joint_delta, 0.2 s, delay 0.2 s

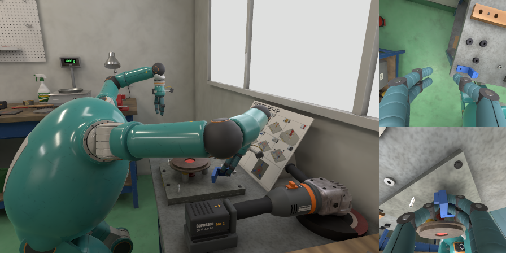R joints 112 79 -76 94 -55 93 -9, 475 -231 71, -35 28 -89, -64 -77 1, 8, tips 0 -12 145, 12 13 146, -12 13 147. L joints 136 107 -80 117 -65 103 -48, 399 357 187, 0 -1 -100, -1 -100 1, 39, tips 0 29 146, 12 -27 147, -12 -28 147. Torso joints 339. Base. Camera 43 -924 455, 37 89 -26, 92 -39 -1

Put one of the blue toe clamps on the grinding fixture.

R550501509496518542526492t500523487i500481491m500480491 L498501499501499498499500t500500500i500499500m500500500 T501 B500500500
